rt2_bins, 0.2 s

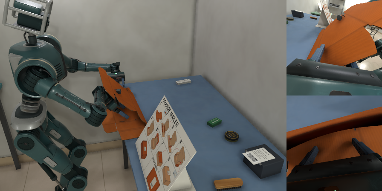R 464 -11 798, 68 2 -73, 3 -100 0, 110. L 451 172 887, -4 -98 -21, -100 5 -3, 61. Base. Camera 299 -1402 1649, 17 87 -47, 98 -21 -2

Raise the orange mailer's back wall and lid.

0 128 128 128 128 128 128 0 142 129 135 124 136 137 115 128 128 128
